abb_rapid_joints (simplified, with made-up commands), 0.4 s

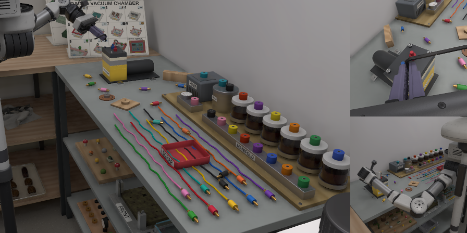R joints -93 68 66 93 61 83 57, 689 271 178, 49 -71 -51, -82 -57 -1, 4. Torso joints 651. Base. Camera -174 -1436 680, 54 73 -41, 82 -58 5
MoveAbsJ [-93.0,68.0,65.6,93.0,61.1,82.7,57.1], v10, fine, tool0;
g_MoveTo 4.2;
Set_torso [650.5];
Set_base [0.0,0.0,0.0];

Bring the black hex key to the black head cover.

MoveAbsJ [-92.6,66.3,65.4,89.1,60.3,83.4,60.1], v60, fine, tool0;
g_MoveTo 0.3;
